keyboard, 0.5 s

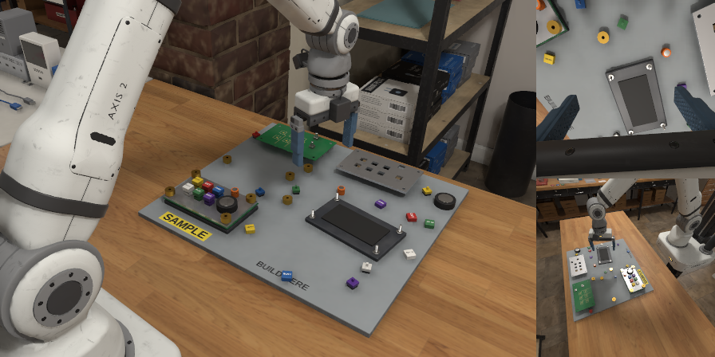R 103 497 822, 0 100 -1, 82 0 57, 110. Base. Camera 1508, 0 57 82, 100 0 0

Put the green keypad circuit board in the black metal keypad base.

> a20 f30 w117 q9
